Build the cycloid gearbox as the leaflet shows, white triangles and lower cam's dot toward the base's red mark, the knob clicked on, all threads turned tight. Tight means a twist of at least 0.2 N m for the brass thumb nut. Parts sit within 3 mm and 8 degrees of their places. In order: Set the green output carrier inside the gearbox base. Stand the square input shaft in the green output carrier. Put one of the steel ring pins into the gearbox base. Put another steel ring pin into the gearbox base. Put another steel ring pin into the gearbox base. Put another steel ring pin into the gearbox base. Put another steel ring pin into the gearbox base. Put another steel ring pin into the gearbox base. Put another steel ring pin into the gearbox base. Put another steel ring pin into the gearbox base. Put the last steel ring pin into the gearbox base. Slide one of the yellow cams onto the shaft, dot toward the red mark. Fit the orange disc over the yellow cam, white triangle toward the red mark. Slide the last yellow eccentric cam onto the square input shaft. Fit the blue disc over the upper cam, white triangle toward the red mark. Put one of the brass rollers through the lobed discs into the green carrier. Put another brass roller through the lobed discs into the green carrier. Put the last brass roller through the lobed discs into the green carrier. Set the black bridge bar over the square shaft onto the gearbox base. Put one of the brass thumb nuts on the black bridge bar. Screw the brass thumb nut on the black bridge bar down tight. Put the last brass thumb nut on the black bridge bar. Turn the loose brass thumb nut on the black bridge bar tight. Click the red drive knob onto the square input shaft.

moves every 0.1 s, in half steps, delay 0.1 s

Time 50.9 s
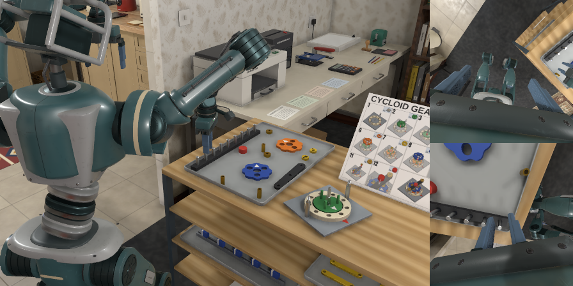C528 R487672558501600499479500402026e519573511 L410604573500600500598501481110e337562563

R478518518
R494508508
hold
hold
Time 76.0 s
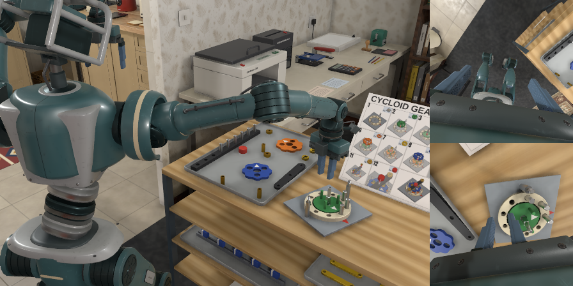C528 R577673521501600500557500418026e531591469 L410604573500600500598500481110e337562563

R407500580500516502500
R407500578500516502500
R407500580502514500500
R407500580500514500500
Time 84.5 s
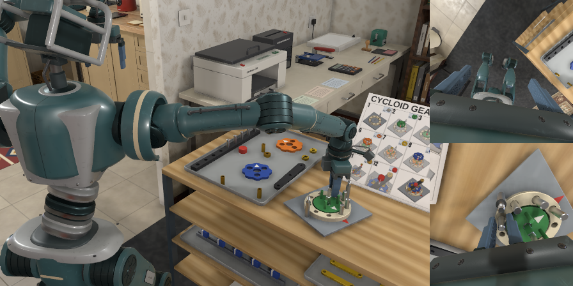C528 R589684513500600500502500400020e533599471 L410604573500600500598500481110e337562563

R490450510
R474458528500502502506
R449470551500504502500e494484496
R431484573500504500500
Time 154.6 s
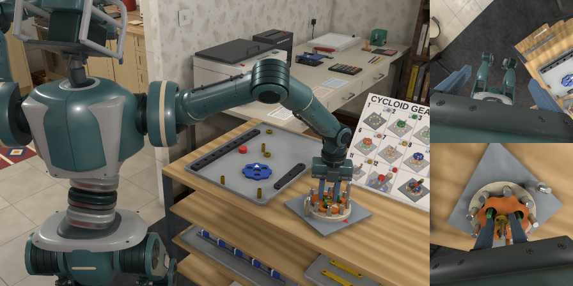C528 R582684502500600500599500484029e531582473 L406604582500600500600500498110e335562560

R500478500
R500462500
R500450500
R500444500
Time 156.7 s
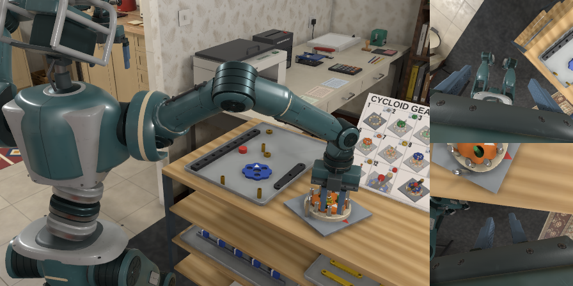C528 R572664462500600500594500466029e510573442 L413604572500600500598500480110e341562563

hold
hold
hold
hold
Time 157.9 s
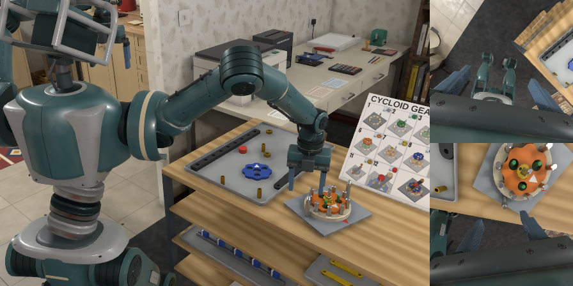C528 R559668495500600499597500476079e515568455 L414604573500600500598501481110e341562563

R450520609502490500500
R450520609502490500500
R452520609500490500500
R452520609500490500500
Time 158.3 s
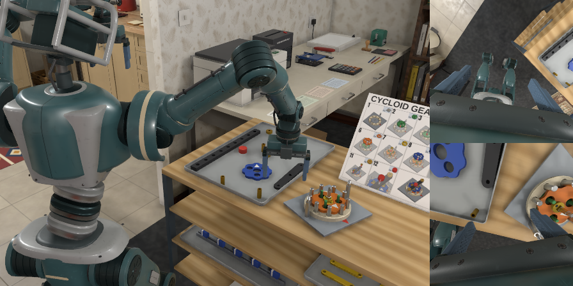C528 R549672516500600500599500483110e520569464 L414604573500600500598501481110e341562563

R452520609502490500500
R452520607502492500500
R456524597502492500500
R465530583502492500500
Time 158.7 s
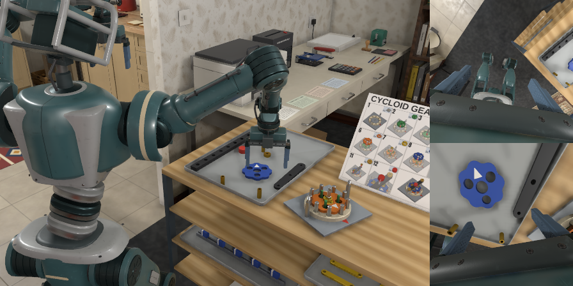C528 R537678542500600499600500491110e531578483 L414604573500600500598501481110e341562563

R477530556
R489528530500498500500
R498516512
R500506504
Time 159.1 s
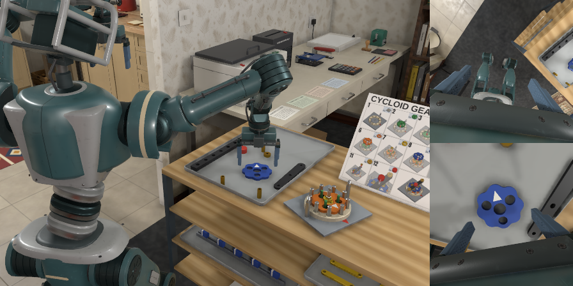C528 R533683551500600499600500493110e533583490 L414604573500600500598501481110e341562563

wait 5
R502500500
hold
hold
hold
R498514502
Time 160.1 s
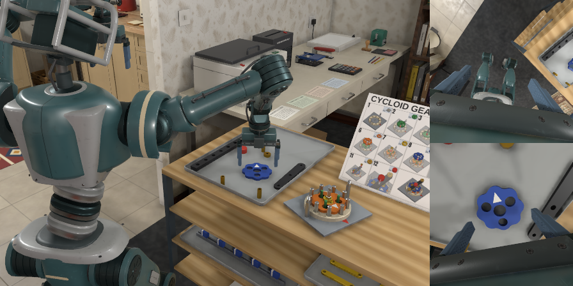C528 R534684551500600500600500493110e534584491 L414604573500600500598500481110e341562563

R498530502502498500500
R500532500
R500526502e502508516
R498520502
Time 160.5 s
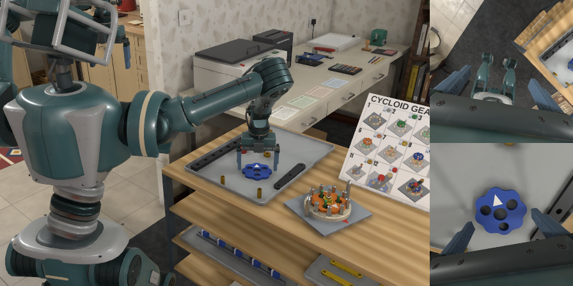C528 R533688551500600500600500494110e535587492 L414604573500600500598500481110e341562563

R498514500500500500460
R500506500500500500460
R500500500500500500460
R500500500500500500490
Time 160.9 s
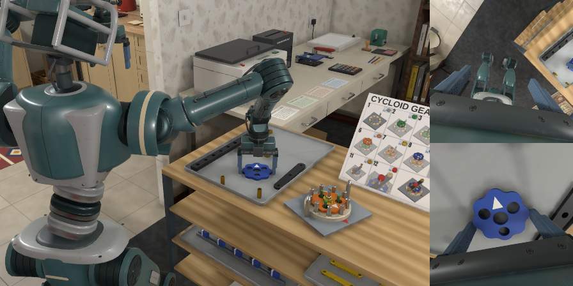C528 R533692551500600500600500494102e535587495 L414604573500600500598500481110e341562563

R500496500500500500490
R500480500500500502490
R502464496500506502500
R518454482500528500500
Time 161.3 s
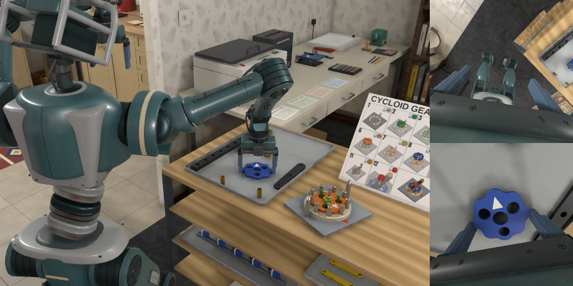C528 R533690551500600500600500494101e535587494 L414604573500600500598500481110e341562563

R537452465500554498500
R553458447498580500500
R563466435498598500500
R569470431498606498500
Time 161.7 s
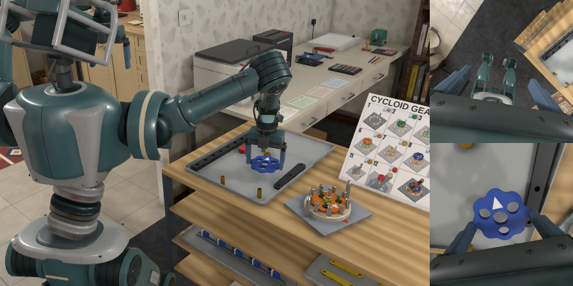C528 R542679542499600501585501447101e530577482 L414604573500600500598500481110e341562563

R569472429498608498500
R571472429498606500500
R569472429498606500500
R569472429498606498500
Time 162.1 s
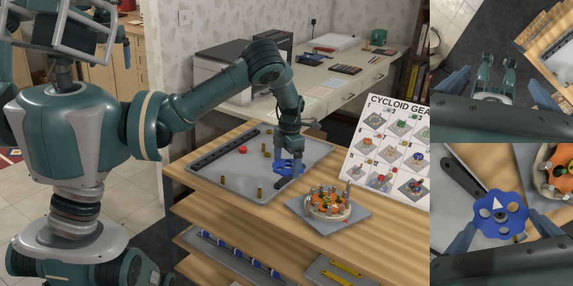C528 R556674528499600500528501404101e526572478 L414604573500600500598500481110e341562563

R569472429498606498500
R567474431498604500500
R565476435498598500500
R553480447498582498500
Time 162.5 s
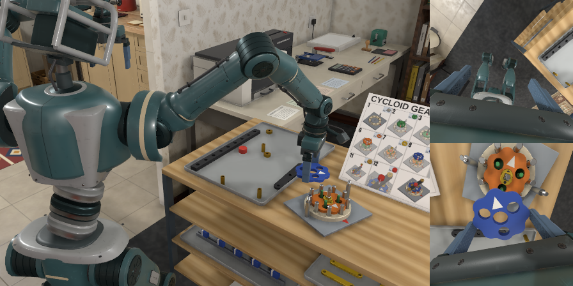C528 R571668513499600500449500414101e523568477 L414604573500600500598500481110e341562563

R539488461500560498500
R522504476500534498500
R508520490500514500500
R502524496
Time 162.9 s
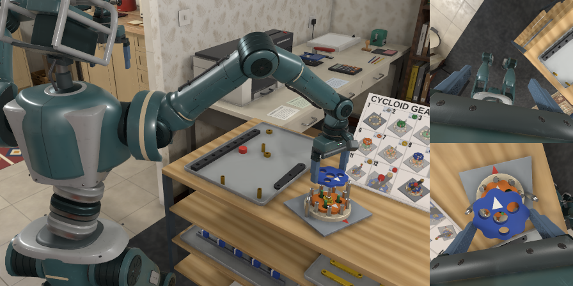C528 R580665504500600501415500448101e524568478 L414604573500600500598500481110e341562563

R500518500
R500510500
hold
hold
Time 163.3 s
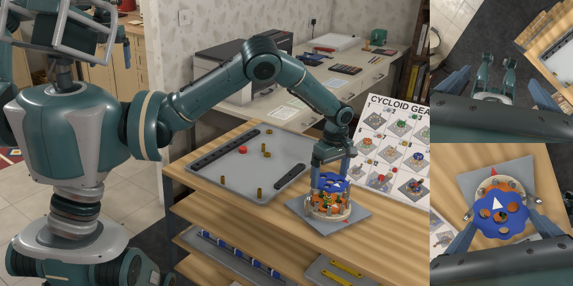C528 R581669503500600500414500450101e525570479 L414604573500600500598500481110e341562563

hold
R498516500
R498534502
R498542502
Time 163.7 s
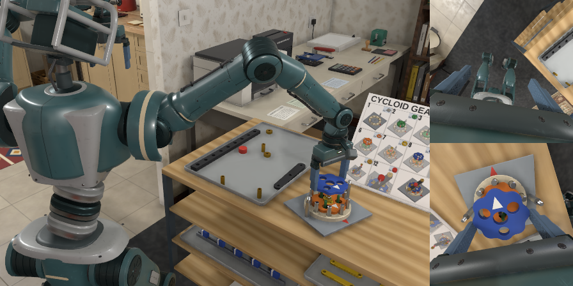C528 R580672503500600500414500449101e526571479 L414604573500600500598500481110e341562563

R500538500
R500534498
R500530500
R500526500
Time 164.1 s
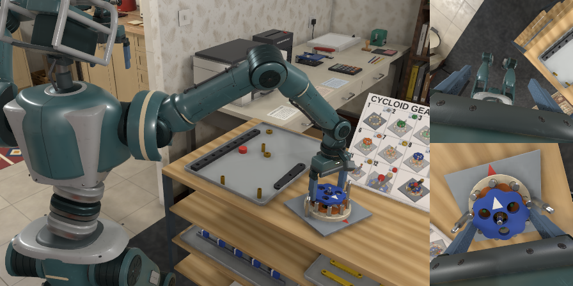C528 R580681503500600500414500449101e530577480 L414604573500600500598500481110e341562563

R500522500
R500512500
hold
hold
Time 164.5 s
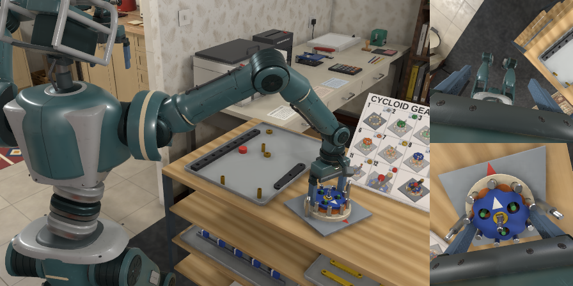C528 R580684503500600501414500449101e531578480 L414604573500600500598500481110e341562563

hold
hold
R498502500
hold
R498502500498500500500
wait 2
R500502500500500500510
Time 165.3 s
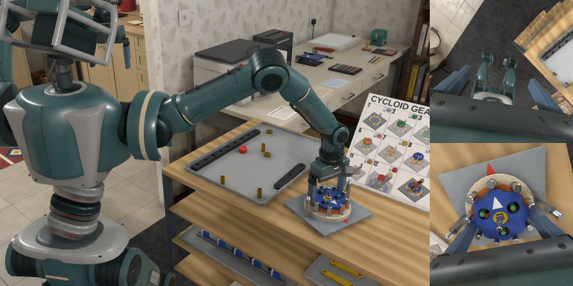C528 R580684503500600500414500450101e530578481 L414604573500600500598500481110e341562563

R500502500500500500506
hold
hold
R500496500
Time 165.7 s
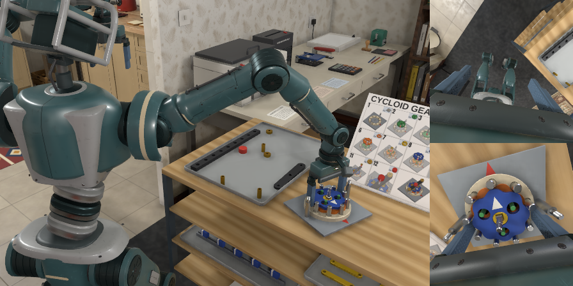C528 R580684503500600500414500450107e531578481 L414604573500600500598500481110e341562563

R500478500
R500456502
R500442502
R496440500500498502460
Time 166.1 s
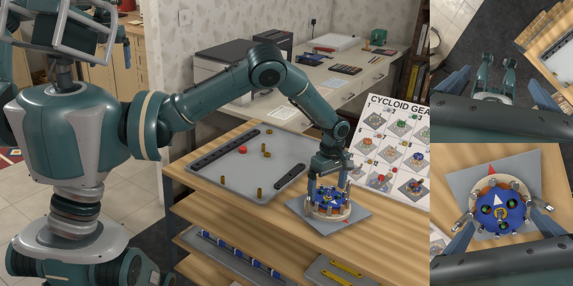C528 R580676504501600500414500449107e527573480 L414604573500600500598500481110e341562563

R478454506500484502460
R454474513500466500460
R420492525500442500460
R393508532500422502460
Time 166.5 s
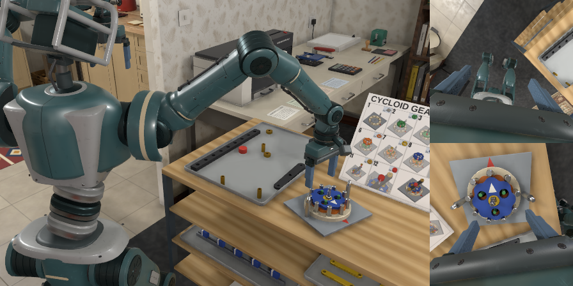C528 R570670506500600500430500428080e521565478 L414604573500600500598501481110e341562563

R381516534500412502460
R379518534500410500460
R385520532500416502466e486486494
R397522528500426502500e502508480
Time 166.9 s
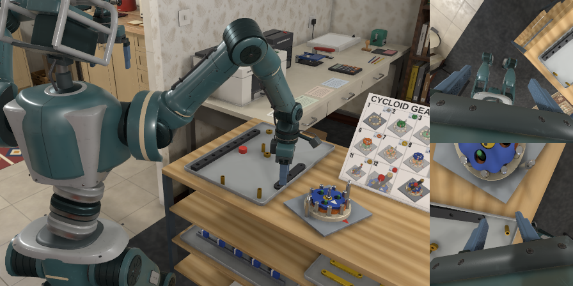C528 R546673513501600499483499402049e516560477 L414604573500600500598501481110e341562563

R428526521502448502500e514518478
R458526513502470502500e516516496
R482516508500486502500e510508504
R494504502e504504500
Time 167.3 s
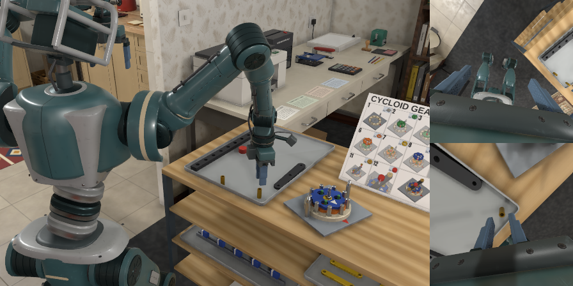C528 R533678517500600500518500402028e518563475 L414604573500600500598500481110e341562563

hold
hold
hold
hold
hold
